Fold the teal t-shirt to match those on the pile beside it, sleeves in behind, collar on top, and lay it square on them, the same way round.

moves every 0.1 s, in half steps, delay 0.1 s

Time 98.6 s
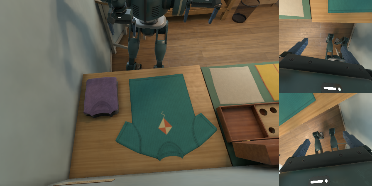C565 R473630403500600500401500513110e412589444 L567614403500600500401500513110e614576460

hold
E496511
E486535
E475565
E467584
E468582
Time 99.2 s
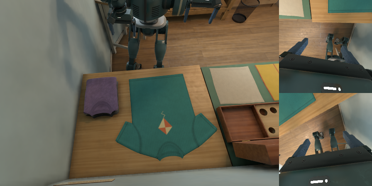C565 R473630403500600500401500513110e412589444 L567614403500600500401500513110e614576460

E478558
hold
hold
hold
hold
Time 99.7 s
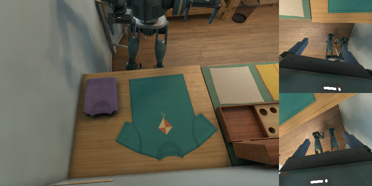C565 R473630403500600500401500513110e412589444 L567614403500600500401500513110e614576460

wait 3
B505500502
B515499507
B527498514
B538497520
B548497524
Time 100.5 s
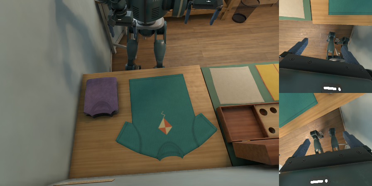C565 R474630396500600500401500511110e412589436 L568613399500600499401500511110e613576456

B556497528
B560497530
B563497531
B563497532
B561498531
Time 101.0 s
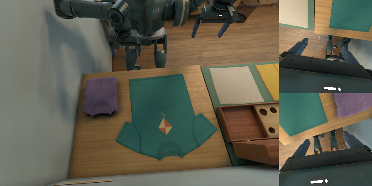C565 R480630363500600500400500500110e414589396 L574614375500600500400500500110e612576437

B556498528
B549497525
B541497521
B530498515
B519499509
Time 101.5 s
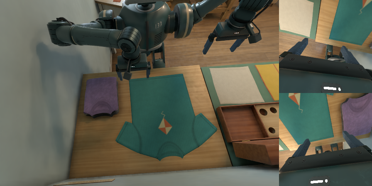C565 R490630331500600500401500490110e421589357 L581614353500600500401500490110e613576419

B508500504
hold
hold
hold
hold
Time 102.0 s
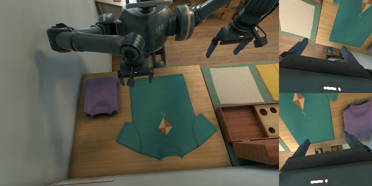C565 R492630326500600500401500488110e422589351 L583614350500600500401500488110e614576416

hold
hold
hold
L504498500
L510496501498496500500
L516496502496494502500
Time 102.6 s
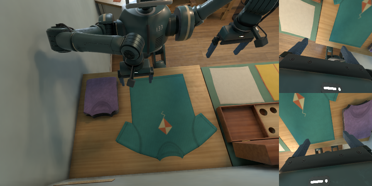C565 R492630326500600500401500488110e422589351 L584613349500600499401500488110e614576416

L520494504494492501500e506504521
L526490505492490501500e505504527
L532488506490486501500e509508529
L540490506488484503500e512512534
L543490509487484505500e514516538
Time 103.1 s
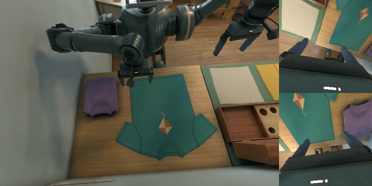C565 R492630326500600500401500488110e422589351 L591611351499600492403497478110e616577422

L547490511487484505500e516520538
L551490514485482504500e518524540
L553492516485480506500e517528544
L555494516485478508500e517532542
L555498514483478508500e520536540
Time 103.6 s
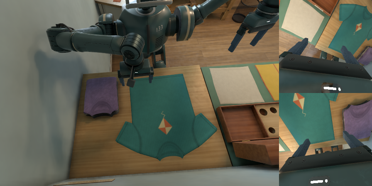C565 R492630326500600500401500488110e422589351 L605609354496597478408487462110e621584433

L557502514483480510500e522542541
L555506514485482512500e520548536
L551510512485480512500e521552531
L547514507485482512500e521554527
L542518503485486512500e520556520
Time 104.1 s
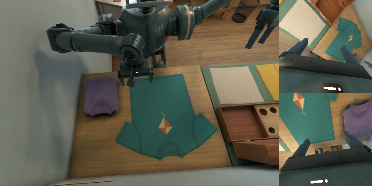C565 R492630326500600500401500488110e422589351 L620610358491592461419470449110e626596443

L539524496484486514500e521560510
L532528487486488517500e522562500
L525532477488492519500e523564489
L514540461490498519500e526568469
L499546441492502521500e525568453
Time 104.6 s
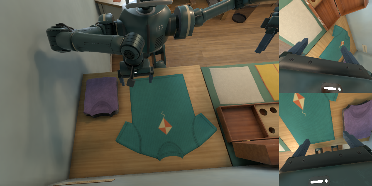C565 R492630326500600500401500488110e422588351 L629618354481583448432450447110e633614445

L479550423494508521500e524564434
L458552409498516520500e518556413
L437550400500520518500e511548399
Re500496500 L419544398503522512500e502530394
Re500500502 L405534401503524506500e492512390
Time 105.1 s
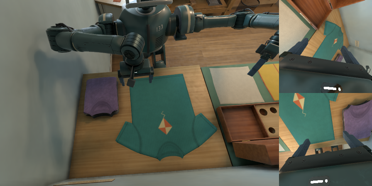C565 R492630326500600500401500488110e422588351 L618632331459576450436436456110e638630425

Re500502502 L390522401504526498500e483496383
Re502500500 L387516413503526492500e474482390
L393510428501522488500e469472404
L395506436502520484500e462462409
L402502445500520480500e457452419
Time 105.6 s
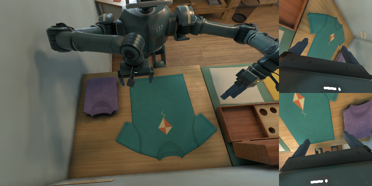C565 R492630326500600500401500488110e422588351 L589637307453580463424442470110e633628395

L407498453499518476500e454446430
L418496461497514472500e450444440
L429494466495512471500e448442448
L439492469495510471500e446440458
L451488474495506471500e449444468
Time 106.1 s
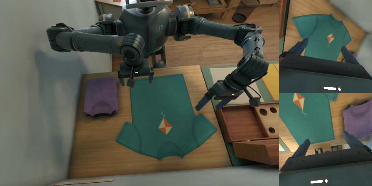C565 R492630326500600500401500488110e422588351 L565636295470590468409463483110e619613376

L458488479493506473500e451446474
L468488480493504473500e453448485
L476486481493502475500e455452489
L480484484493502477500e461460492
L485486488492502481500e466466496
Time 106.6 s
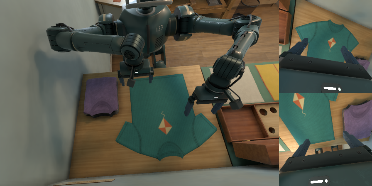C565 R492630326500600500401500488110e422588351 L556632290492593463402487488110e605598369

L489488491494500483500e472470501
L493488491493500487500e476476499
L497490494495500489500e484484500
L498494496e490490501
L498498498500500498500e494494499
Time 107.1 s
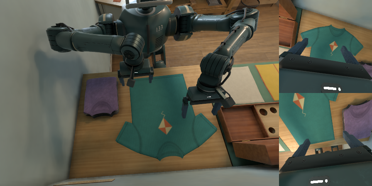C565 R492630326500600500401500488110e422588351 L554629287504591458401499489110e598591368

Le498500500
hold
hold
L500498500
R502502502 L500502500
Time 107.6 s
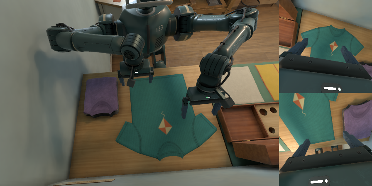C565 R492630326500600500401500488110e422588351 L553629287504591458401500489110e597590368

R506506505 L500506498
R513512510502500500496 L501512494498500500496
R521520514 L501520490
R528528521502500500493 L502528486498500500491
R535534526504500500500 L502534482
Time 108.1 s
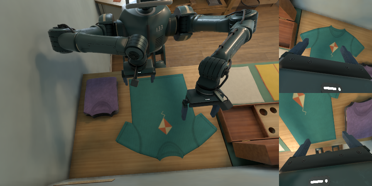C565 R495633329500600501401500488102e424589350 L554632285504590457401500489102e597592368

R543540533504500500494 L502540480498500500494
R546544535504500500500 L504546480498500500500
R550548538504500500493 L502550478498500500493
R552550540506502499500 L503552474496500500500e498520486
R556554543506500499493 L503554472496500500493e496520485
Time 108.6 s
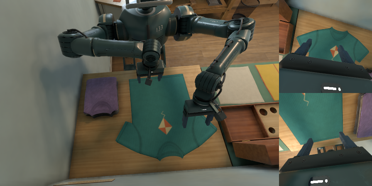C565 R508645338499600505401500488087e433591346 L554645280505590456401500489087e597597364

R558556543506500501500 L503556474e494524483
R559558545506500501492 L503558474498500500492e494526483
R559556545 L501558472496500500500e492528483
R559556545504500498493 L501558472496500500493e492530483
R556554543506502501500 L503554474496502500500e494530485
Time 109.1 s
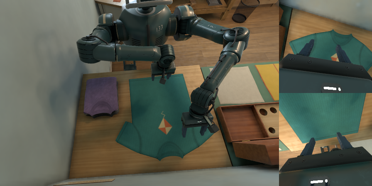C565 R524661351499600510401500489068e449595342 L555661272505588453401500489068e595604359

R554552542506502501494 L503552474496502500494e492528485
R552548540506500499500 L503550476e488528485
R548546536504500498495 L502546478498500500495e489528487
R543542531504500500500 L502542480e489524489
R537534528504500500497 L502534482498500502497
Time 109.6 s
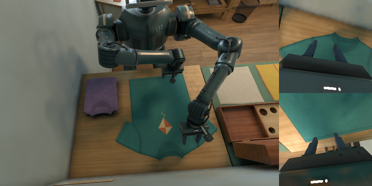C565 R538675362498599515401500489054e466602341 L556675265505587451401500490054e592612355

R530530523 L502530486
R522522517 L501522488498500500500
R515514512502500498500 L501514492
R509508507 L500508496
hold
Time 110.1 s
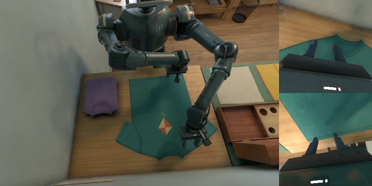C565 R545681367498598517401500489051e475606342 L556681262505587450401500490051e590617353

hold
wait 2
R500508500 L500506498
R500516502 L500512496
R500520504e506500503 L500516496
R500518502e506500503 L500514496
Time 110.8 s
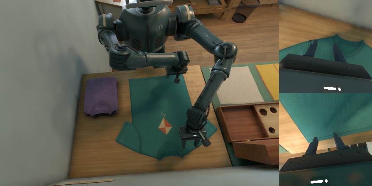C565 R545683367498598518401500489051e475608342 L556683261505587450401500490051e590618352

R500518502 L500514496
R500518502 L503516494
R500518502 L502516496
R500518502 L500514496
hold
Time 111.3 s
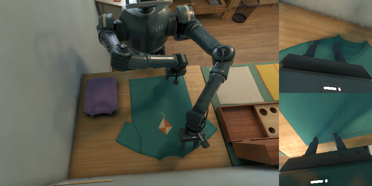C565 R545688368498598518401500489051e476609342 L557687260505587450401500490051e589621351

R500504500500500500497 L500504500500500500497
L500502500500500500496
L500502500500500500508
hold
hold
hold
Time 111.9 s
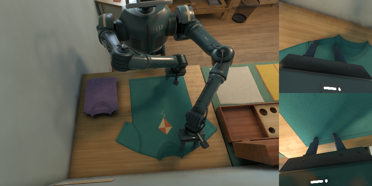C565 R545689368498598517401500489049e477610342 L557688260505586450401500490051e589622351

hold
hold
L500504498
hold
R500506500 L500504500
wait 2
R500504500500500500496 L500504500500500500495
R500504500500500500490 L500502500500500500490
hold
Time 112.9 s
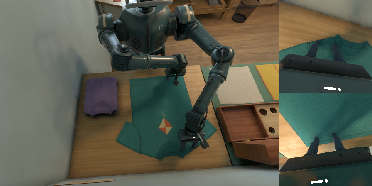C565 R545689368498599517401500489041e477609342 L556688260505586450401500490041e589622351

hold
hold
R500504500500500500497 L502504498500500500496
hold
hold
L500502500
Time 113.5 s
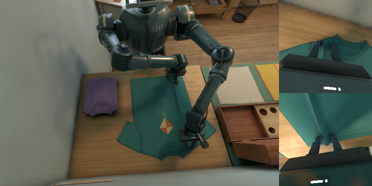C565 R545689368498599517401500489036e477609342 L557688260505586450401500490036e589622351

R500504500502500500494 L500502500500500500495
hold
hold
hold
R500504500500500500496 L502502498500500500496
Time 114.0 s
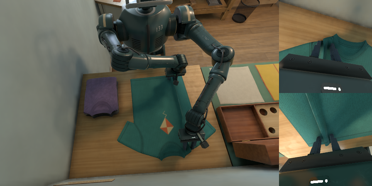C565 R545689368498598517401500489030e477610342 L556688260505586449401500490031e589622351

hold
hold
L500504500
R500504500500500500495 L500504500500498500495
hold
hold
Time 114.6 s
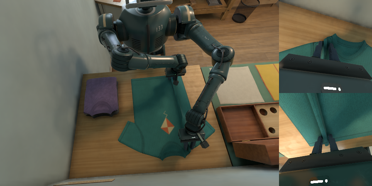C565 R545689368498599517401500489022e477609342 L557688260505586449401500489022e589622351

hold
R500504500502500500495 L500502500502500498495
hold
R500504500500500500500 L500504498500500500500
hold
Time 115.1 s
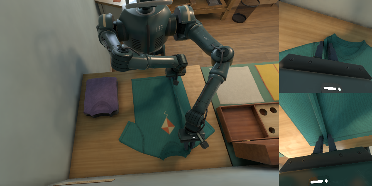C565 R545689368498598517401500489017e477610342 L557688260506586450401500489017e589622351

hold
R500504500500500500496 L500502500500500500496
hold
hold
hold
R498504500502500500496 L500504498500500500496
